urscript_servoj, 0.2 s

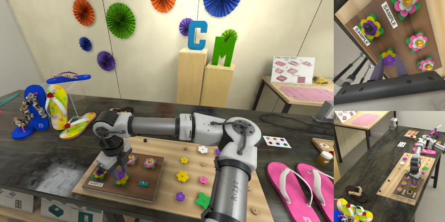R joints 13 100 -85 119 -78 90 26, 522 309 70, 0 -1 -100, 99 -16 0, 30. Torso joints 641. Base. Camera 254 30 554, 80 29 -53, 34 -94 0
servoj([0.2254, 1.7482, -1.4759, 2.0780, -1.3652, 1.5705, 0.4495])
rq_move(185)
set_torso([0.641])
set_base([0.000, 0.000, 0.0000])

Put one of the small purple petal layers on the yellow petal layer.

servoj([0.2252, 1.7440, -1.4838, 2.0829, -1.3729, 1.5653, 0.4531])
rq_move(203)
set_base([0.000, 0.000, -0.0001])
